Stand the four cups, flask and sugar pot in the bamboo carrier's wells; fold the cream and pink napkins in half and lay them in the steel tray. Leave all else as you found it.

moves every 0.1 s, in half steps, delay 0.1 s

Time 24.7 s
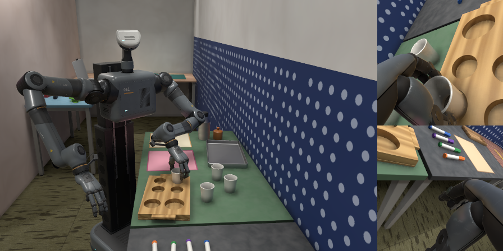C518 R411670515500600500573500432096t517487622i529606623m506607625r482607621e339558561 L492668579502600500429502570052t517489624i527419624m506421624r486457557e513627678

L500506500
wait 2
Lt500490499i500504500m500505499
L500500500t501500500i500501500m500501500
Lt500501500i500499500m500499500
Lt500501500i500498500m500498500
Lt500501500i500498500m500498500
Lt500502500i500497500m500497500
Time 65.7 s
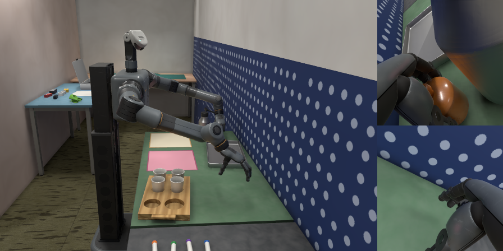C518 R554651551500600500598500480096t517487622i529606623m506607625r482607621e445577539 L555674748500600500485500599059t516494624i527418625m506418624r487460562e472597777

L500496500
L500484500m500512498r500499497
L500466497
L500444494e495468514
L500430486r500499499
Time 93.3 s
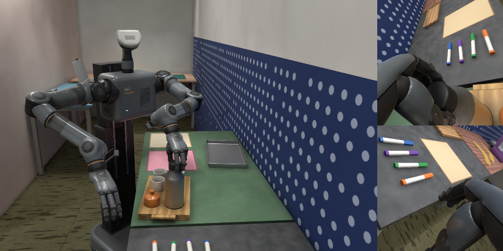C518 R435651483500600500557500418096t517487622i529606623m506607625r482607621e348577551 L491633528500600500447500585041t517484623i526426625m506427625r486457556e508591636

L500508500
L500508503
L500508503
L499508501
L499508501
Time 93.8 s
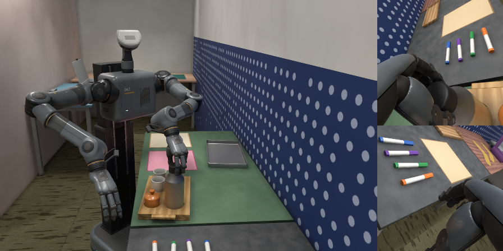C518 R435651483500600500557500418096t517487622i529606623m506607625r482607621e348577551 L491636529500600500447500585041t517484623i526426625m506427625r486457556e508592636

L499508501
L500506500
L500504500
hold
hold
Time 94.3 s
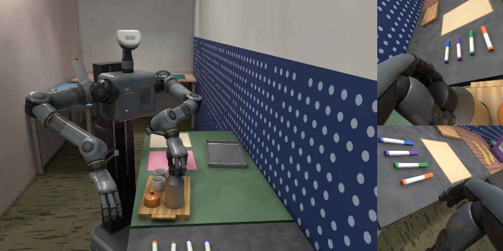C518 R435651483500600500557500418096t517487622i529606623m506607625r482607621e348577551 L491638529500600500447500585041t517484623i526426625m506427625r486457556e507593636

hold
L501502501t502470493i499516497m500515495
Lt501489499i500505500m500505499
Lt500501500i500499500m500499500
Lt500501500i500499500m500499500
Lt500501500i500498500m500498500
Lt500501500i500498500m500498500
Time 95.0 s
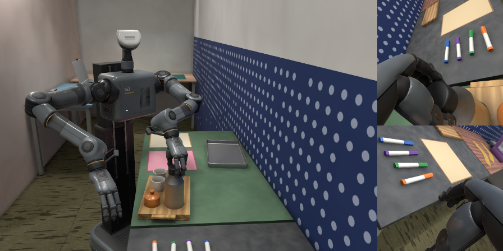C518 R435651483500600500557500418096t517487622i529606623m506607625r482607621e348577551 L491638529500600500447500585046t517487624i526424625m506426625r486457556e507593636

Lt500504500i501495500m500494500r500501502
Lt500508500i501490500m500490500r500501505
Lt500506500i501492500r500501505
Lt500502500i500496500r500501505
Lr500501505
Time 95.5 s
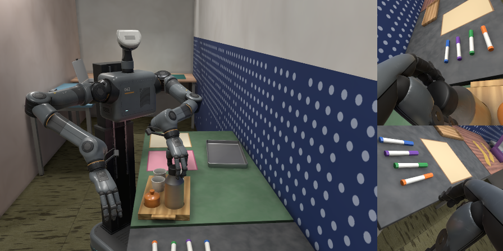C518 R435651483500600500557500418096t517487622i529606623m506607625r482607621e348577551 L491638529500600500447500585062t517494624i527414625m506415625r487458561e507593636

Rr500499500 Lt500499500r500501504
Rr502480501 Lr500501503
Rr504449488
Rr505438458
Rr503459449
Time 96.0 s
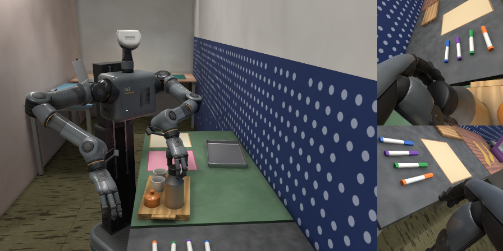C518 R435651483500600500557500418096t517487622i529606623m506607625r486567616e348577551 L491638529500600500447500585062t517493624i527414625m506415625r487460566e507593636

Rr500486462 Lt500499500
hold
Rr500500495
Rt500503501i500498501m500497500r500500498 L500496500
Rt500508502i499492501m500492500 L500486500
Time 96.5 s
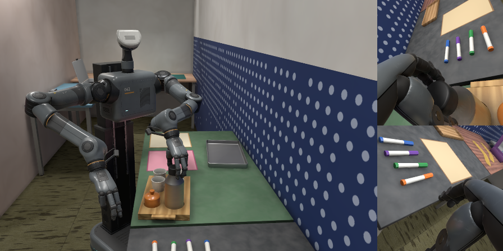C518 R435651483500600500557500418096t517487622i529606624m506607625r487540568e348577551 L491638529500600500447500585061t517492624i527414625m506415625r487460566e507593636

Rt500512502i499489501m500488500 L500472500
Rt500510501i499488500m500488500 L500456500
Rt500511500i499489500m500488500 L500446500t499498500i500501500m500503500e506470494
Rt500509500i499488500m500488500 L500450500t499492500i499507500m500509500
Rt500510500i499488500m500488500 L501464501t500488500i499510500m500512500
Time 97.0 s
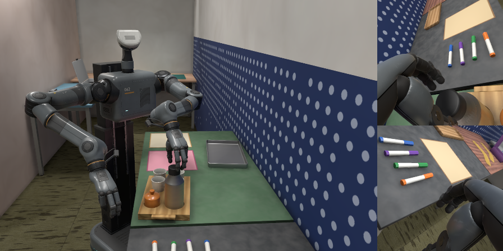C518 R435651483500600500557500418069t517503624i527588625m506589625r487540567e348577551 L491628528500600500447500585059t517491624i527415625m506416625r487460566e508589636

Rt500510500i499489500m500488500 L500480500t500489500i499511500m500507500
Rt500509500i499489500m500488500 Lt500496500i499505500m500506500
Rt500509500i500495500m500495500 Lt500498500i500505500
Rt500509500i500495500m500495500 Lt500501500i500502500m500501500
Rt500503499i500496499m500497499r500500499 Lt501493499i499506499m500504499r500500499
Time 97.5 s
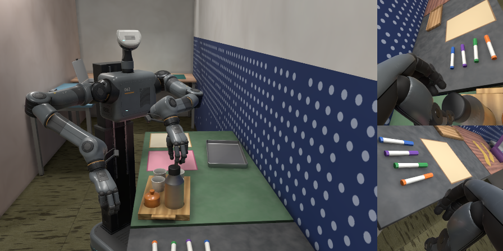C518 R435651483500600500557500418040t517517624i526573625m506574625r487540567e348577551 L491624528500600500447500585036t517480624i526427625m506428625r487460566e508587635

Rt501515496i499489498m500489497r500500497 Lt500498500i500501500m500501500r500500501
Rt500501500i500499500m500499500r500501500 Lt500498500 B498500501
Rt500511498i500496499m500496499r500500499 Lm500499500r500500501 B491500505
Rt499496501i500505501m500505501r500500501 B481500511
Rm500503501 B471500518
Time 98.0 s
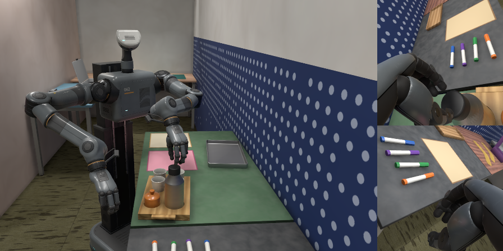C518 R435652485500600500557500418022t517528622i525566624m506567623r487540566e347577552 L490625530499600500446499584032t517478624i526429625m506429625r487460567e507587637

Rr500500501 L495494509 B462499523
R500494506 L497494509 B454499528
L501498504 B447498531
B441498533
B437498535
